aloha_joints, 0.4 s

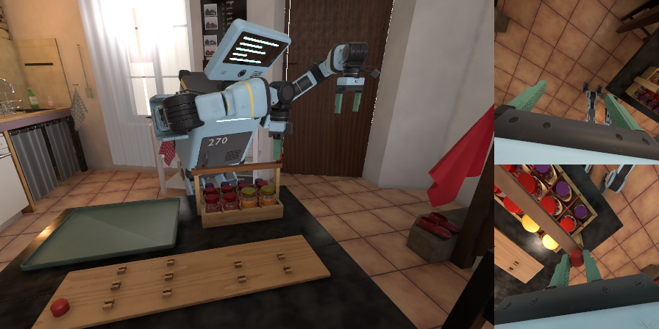R joints 131 11 -83 96 -80 98 -134, 457 11 944, -1 -1 -100, -64 77 0, 25. L joints 7 127 44 98 124 -96 32, 465 367 1080, 0 0 -100, 0 -100 0, 110. Torso joints 318. Base. Camera 1021 -483 1172, -79 51 -33, 55 84 -1
[0.119, 2.216, 0.774, 1.702, 2.169, -1.684, 0.553, 1.00, 2.295, 0.197, -1.441, 1.675, -1.402, 1.718, -2.338, 0.23, 0.318, 0.000, 0.000, 0.000]

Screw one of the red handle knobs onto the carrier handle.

[0.119, 2.216, 0.773, 1.702, 2.169, -1.684, 0.553, 1.00, 2.274, 0.196, -1.428, 1.680, -1.422, 1.731, -2.618, 0.00, 0.318, 0.000, 0.000, 0.000]
